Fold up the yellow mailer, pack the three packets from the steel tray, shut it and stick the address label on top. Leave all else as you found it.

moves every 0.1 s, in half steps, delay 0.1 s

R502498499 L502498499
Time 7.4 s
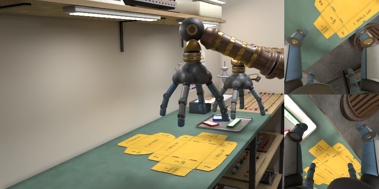C509 R610581601500600500453500412196t500390679i609500679m500609679r391500679e709517634 L541560505500600500547500588196t500610679i610500679m500390679r390500679e638524490

hold
Le499496520
Le501496532
Le499494532
Le499494530
Le499492530
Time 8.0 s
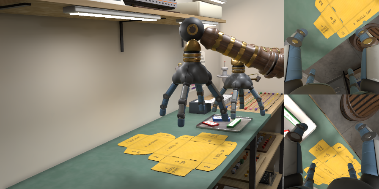C509 R610581601500600500453500412196t500390679i609500679m500609679r391500679e709517634 L541560505500600500547499588196t500610679i610500679m500390679r390500679e639523496

Le499492532
Le499492532
Le499492532
Le498490535
Le498488535
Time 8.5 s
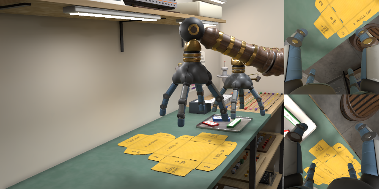C509 R610581601500600500453500412196t500390679i609500679m500609679r391500679e709517634 L541560505500600500547500588196t500610679i610500679m500390679r390500679e640522505

Le498486535
Le497486537
L503498501e498486539
Le496484540
Le496480540
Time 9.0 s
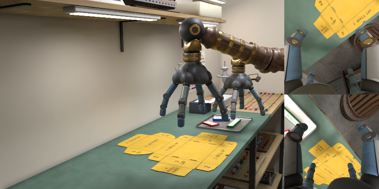C509 R610581601500600500453500412196t500390679i609500679m500609679r391500679e709517634 L541560505500600501547499588196t500610679i610500679m500390679r390500679e641519514

Le496478540
Le495478543
Le495476543
Le493474543
Le493472543
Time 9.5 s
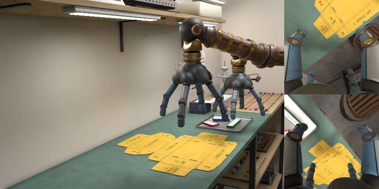C509 R610581601500600500453500412196t500390679i609500679m500609679r391500679e709517634 L541560505500600500547500588196t500610679i610500679m500390679r390500679e640513525

Le491470544
Le491466544
Le489464543
Le489462543
Le488460541
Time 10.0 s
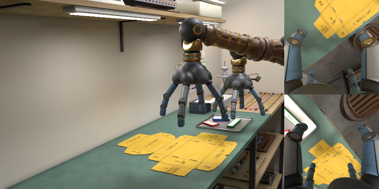C509 R610581601500600500453500412196t500390679i609500679m500609679r391500679e709517634 L541560505500600501547499588196t500610679i610500679m500390679r390500679e639504537

Le486458542
Le485456540
Le485454538
Le484450536
Rt500501500i499500500m500499500r501500500 L504498499t500499500i499500500m500501500r501500500e481450535
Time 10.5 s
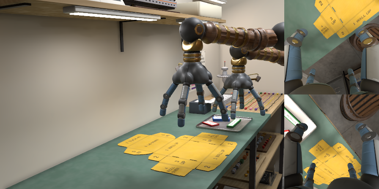C509 R610581601500600500453500412196t500390679i609500679m500609679r391500679e709517634 L541560505500600501547500588196t500610679i610500679m500390679r390500679e636495546

R504482499t500507500i494500500m500494500r506500500 L504480499t500493500i493500500m500507500r507500500e484458525
R504458499t500512500i488500500m500488500r512500500 L502458499t500488500i488500500m500512500r512500500e487472516
R502460499t500511500i489500500m500489500r511500500 L502460499t500489500i489500500m500511500r511500500
Rt500508500i489500500m500489500r511500500 Lt500492500i489500500m500511500r511500500
Rt500505500i489500500m500489500r511500500 Lt500495500i489500500m500511500r511500500
